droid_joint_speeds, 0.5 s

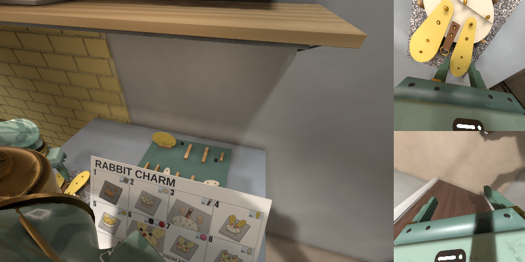R joints 22 17 79 97 97 157 57, 169 -628 55, 0 0 -100, 50 86 0, 110. L joints 83 121 -120 94 109 -57 39, 89 662 62, 1 2 -100, -81 59 0, 43. Torso joints 379. Base. Head 40 41. Camera 116 54 603, 57 48 -66, 64 -77 0

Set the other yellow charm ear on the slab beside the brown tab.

[0.00, 0.00, 0.00, 0.00, 0.00, 0.00, 0.00, 0.00, 0.01, 0.01, 0.00, 0.00, 0.03, -0.01, -0.03, 0.52, 0.000, 0.000, 0.000, 0.000, 0.00, 0.00]
